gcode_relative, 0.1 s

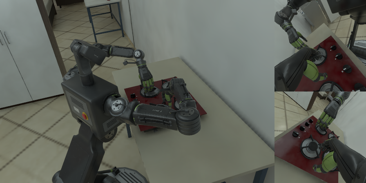R 375 -212 162, 0 3 -100, 50 87 2, 61, tips 15 9 124, 21 84 125, 4 85 126, -12 85 122, -28 87 109. L 411 8 166, -2 -2 -100, 46 89 -3, 59, tips 15 -10 124, 21 -84 126, 4 -84 125, -13 -84 122, -27 -84 109. Base. Camera -432 -902 983, 54 63 -56, 70 -70 -11

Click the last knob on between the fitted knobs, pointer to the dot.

T1 G91 G1 X-0.4 Y0.4 Z0.3 A0.0 B0.0 C0.0 S60.5
T2 G91 G1 X-0.3 Y0.1 Z0.4 A0.0 B0.0 C0.0 S60.2
